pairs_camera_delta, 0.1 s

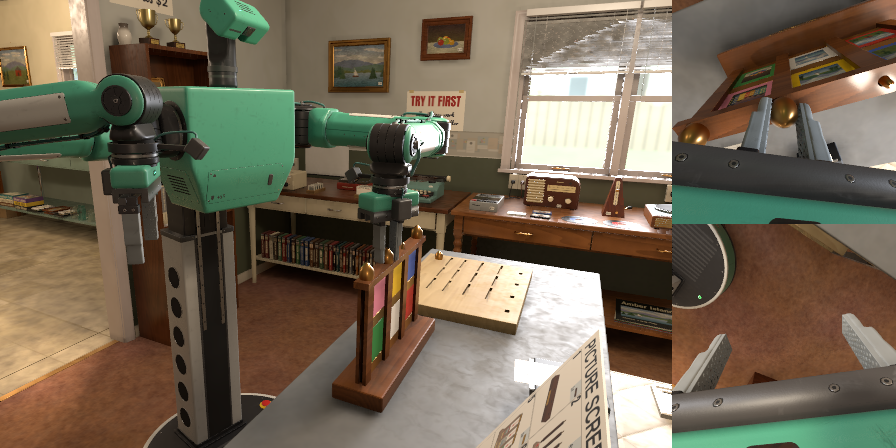R -291 29 701, -1 97 25, 20 25 -95, 110. L 96 58 879, -1 97 25, 82 -13 56, 25. Base. Camera 527, 1 -97 -25

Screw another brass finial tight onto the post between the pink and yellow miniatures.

R: position x=+0 y=+0 z=+0 | L: position x=+1 y=+0 z=+0 rotation rx=+0.1 ry=+1.9 rz=+0.5 grip=-25 | base forward=+0 left=+0 turn_left=+0.0
